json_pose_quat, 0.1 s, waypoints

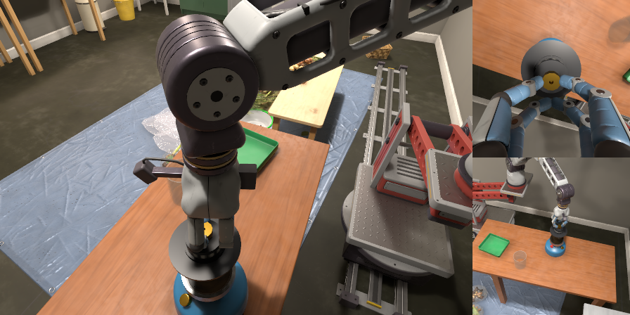R 762 -520 974, -1 -1 -100, -92 -38 1, 20, tips 18 -18 146, 18 19 146, -18 6 143, -18 -6 143. Camera 956 -406 1337, -67 -28 -69, -40 92 1
{"arm": {"position": [0.762, -0.520, 0.974], "rotation": [0.005, 0.831, -0.556, 0.000], "gripper": 0.020, "thumb": [0.018, -0.018, 0.146], "index": [0.018, 0.019, 0.146], "middle": [-0.018, 0.006, 0.143], "ring": [-0.018, -0.006, 0.143]}}

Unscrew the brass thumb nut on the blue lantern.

{"arm": {"position": [0.751, -0.530, 0.974], "rotation": [0.004, 0.978, -0.209, -0.004], "gripper": 0.006, "thumb": [0.018, -0.005, 0.142], "index": [0.018, 0.000, 0.139], "middle": [-0.018, 0.000, 0.140], "ring": [-0.018, 0.000, 0.140]}}
